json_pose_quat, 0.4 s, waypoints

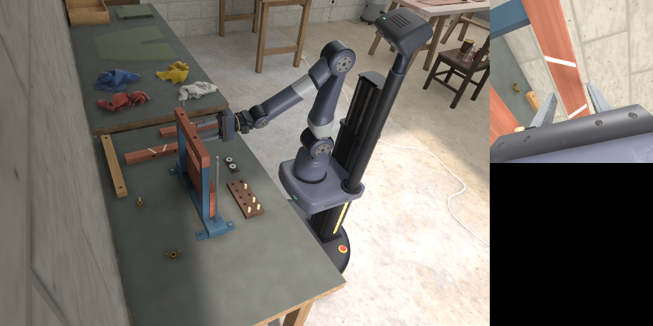R 549 -48 1089, 100 -3 -9, 9 1 100, 55. Base. Camera 841 846 1789, -35 -66 -67, -91 41 7
{"arm": {"position": [0.549, -0.048, 1.089], "rotation": [0.486, 0.526, 0.517, 0.468], "gripper": 0.055}, "base": [0.000, 0.000, 0.000]}

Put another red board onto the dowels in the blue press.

{"arm": {"position": [0.562, -0.046, 1.102], "rotation": [0.365, 0.641, 0.604, 0.302]}}
